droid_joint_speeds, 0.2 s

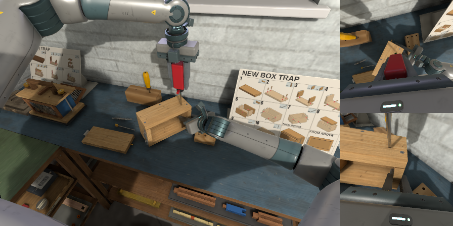R joints 67 41 -90 108 32 -30 44, 687 -37 41, 56 63 -53, 74 -67 -1, 19. L joints 115 9 -107 82 -68 78 -117, 650 -29 259, 9 -3 -100, -9 -100 2, 42. Torso joints 712. Base. Camera 131 -166 636, 67 24 -70, 30 -95 -4

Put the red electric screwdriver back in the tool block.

[0.00, 0.00, 0.00, 0.00, 0.00, 0.00, 0.00, 1.00, 0.00, 0.00, 0.00, -0.01, 0.00, 0.00, 0.00, 0.74, 0.000, 0.000, 0.000, 0.00]
